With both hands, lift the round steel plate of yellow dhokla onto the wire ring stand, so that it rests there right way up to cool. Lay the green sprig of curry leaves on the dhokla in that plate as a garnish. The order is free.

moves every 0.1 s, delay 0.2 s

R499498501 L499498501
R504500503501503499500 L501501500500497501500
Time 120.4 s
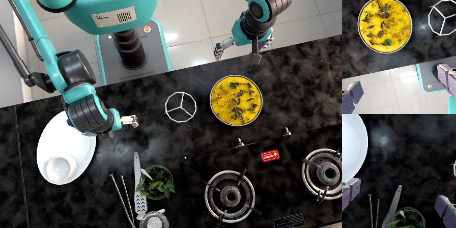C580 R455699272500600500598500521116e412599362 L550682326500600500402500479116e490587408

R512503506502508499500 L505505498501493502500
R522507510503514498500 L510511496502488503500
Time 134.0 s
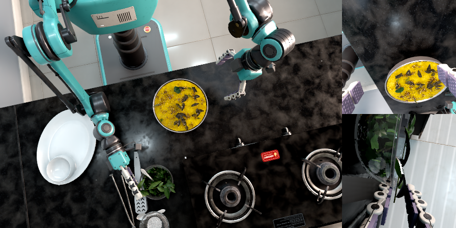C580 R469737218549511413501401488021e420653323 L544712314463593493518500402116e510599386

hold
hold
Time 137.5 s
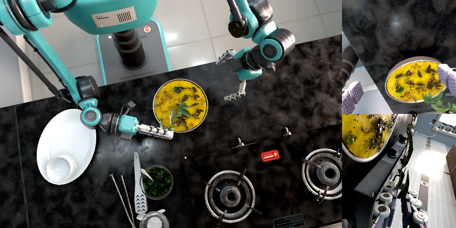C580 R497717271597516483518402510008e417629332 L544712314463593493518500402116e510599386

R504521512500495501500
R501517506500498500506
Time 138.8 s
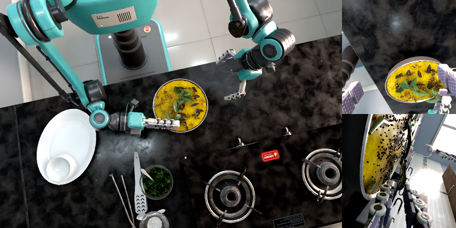C580 R500727277598518496518403513020e420637329 L544712314463593493518500402116e510599386

R469449493
R470449495499500500522
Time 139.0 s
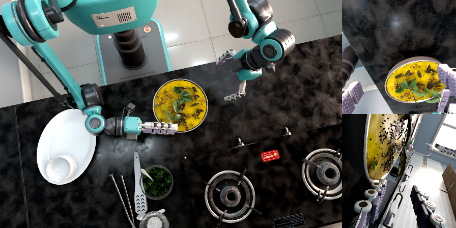C580 R497724273598518496518403513046e417635329 L544712314463593493518500402116e510599386

R476457496
R482469497
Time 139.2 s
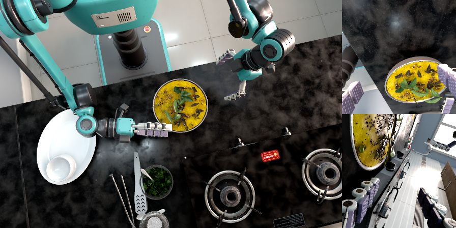C580 R492716272598518496519403513070e413629331 L544712314463593493518500402116e510599386

R490481499500500499500
hold
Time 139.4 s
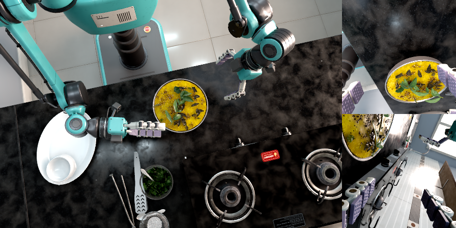C580 R488708271598519496519403514080e410622334 L544712314463593493518500402116e510599386

hold
hold
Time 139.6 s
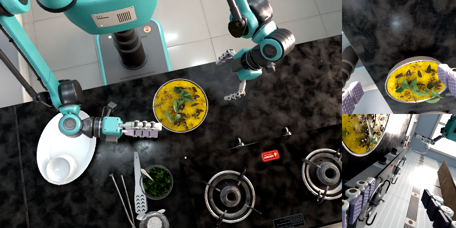C580 R486704270598519496519403514080e408620336 L544712314463593493518500402116e510599386

hold
hold
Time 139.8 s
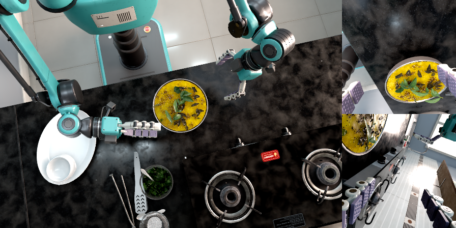C580 R485703270598518496519403514080e408619336 L544712314463593493518500402116e510599386

hold
hold
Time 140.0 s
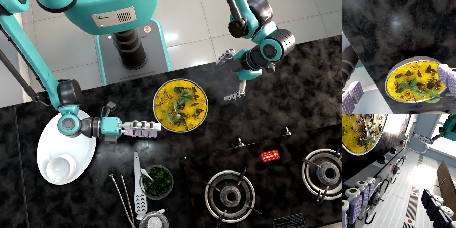C580 R485703270598518496519403514080e408620336 L544712314463593493518500402116e510599386

hold
hold
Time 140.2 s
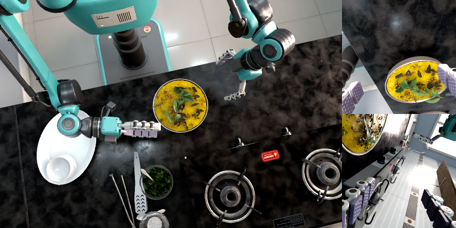C580 R485703270598518496519403514080e408620336 L544712314463593493518500402116e510599386

hold
hold
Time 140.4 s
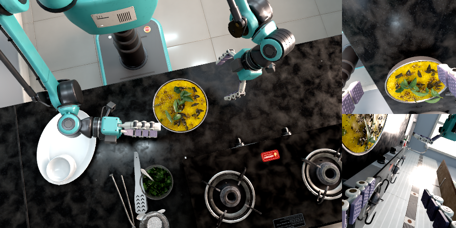C580 R485703270598518496519403514080e408620336 L544712314463593493518500402116e510599386

done
